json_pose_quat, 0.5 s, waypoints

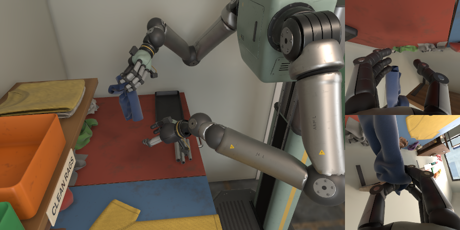R 559 12 1120, 50 73 -48, -73 65 22, 0, tips 0 -3 141, 23 0 144, 0 13 148, -23 1 143. L 480 72 932, 68 -51 -53, 60 80 -1, 49, tips 0 34 145, 23 -32 146, 0 -33 146, -23 -33 146. Base. Camera 444 830 1511, -5 -84 -54, -100 7 -3
{"right": {"position": [0.559, 0.012, 1.120], "rotation": [0.419, -0.300, 0.805, 0.295], "gripper": 0.000, "thumb": [0.000, -0.003, 0.141], "index": [0.023, 0.000, 0.144], "middle": [0.000, 0.013, 0.148], "ring": [-0.023, 0.001, 0.143]}, "left": {"position": [0.480, 0.072, 0.932], "rotation": [0.460, 0.274, 0.830, -0.156], "gripper": 0.049, "thumb": [0.000, 0.034, 0.145], "index": [0.023, -0.032, 0.146], "middle": [0.000, -0.033, 0.146], "ring": [-0.023, -0.033, 0.146]}, "base": [0.000, 0.000, 0.000]}

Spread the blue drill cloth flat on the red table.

{"right": {"position": [0.559, 0.014, 1.118], "rotation": [0.390, -0.379, 0.769, 0.337], "thumb": [0.000, 0.005, 0.137], "index": [0.023, -0.001, 0.143], "middle": [0.000, 0.000, 0.143], "ring": [-0.023, -0.001, 0.143]}, "left": {"middle": [0.000, -0.032, 0.147], "ring": [-0.023, -0.032, 0.146]}}
